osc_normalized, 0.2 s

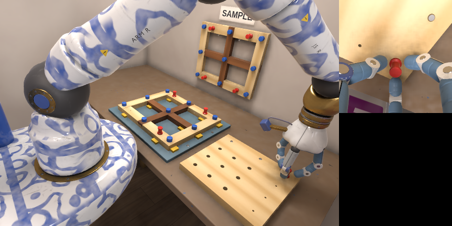R 480 -336 894, -1 0 -100, 100 -1 -1, 27, tips 0 -21 146, 18 11 146, -20 11 146. Base. Camera -27 -411 1276, 59 63 -51, 75 -65 6

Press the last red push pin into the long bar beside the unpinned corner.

[-0.003, 0.002, -0.011, 0.000, 0.000, 0.000, 0.73, 0.000, 0.019, 0.000, -0.015, -0.009, 0.000, 0.007, -0.004, 0.000, 0.000, 0.000, 0.000]
